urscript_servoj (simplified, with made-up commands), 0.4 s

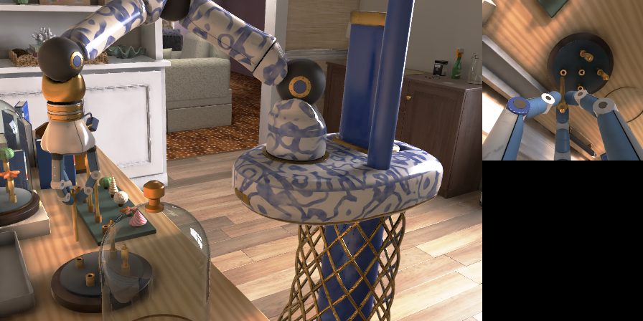R joints -141 -57 -117 90 -53 68 -73, 573 -4 183, 0 0 -100, -31 95 0, 7, tips 0 -11 146, 9 6 146, -11 6 146. Torso joints 585. Base. Camera 731 856 547, -49 -81 -33, -86 51 4
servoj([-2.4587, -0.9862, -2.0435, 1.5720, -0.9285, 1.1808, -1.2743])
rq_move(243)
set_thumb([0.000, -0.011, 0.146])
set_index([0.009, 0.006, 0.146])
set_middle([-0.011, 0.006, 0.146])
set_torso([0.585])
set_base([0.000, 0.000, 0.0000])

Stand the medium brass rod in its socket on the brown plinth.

servoj([-2.4654, -0.9824, -2.0491, 1.5732, -0.9229, 1.1732, -1.2727])
rq_move(255)
set_thumb([0.000, 0.001, 0.140])
set_index([-0.006, -0.004, 0.136])
set_middle([0.004, -0.002, 0.136])
set_base([0.000, 0.000, -0.0001])
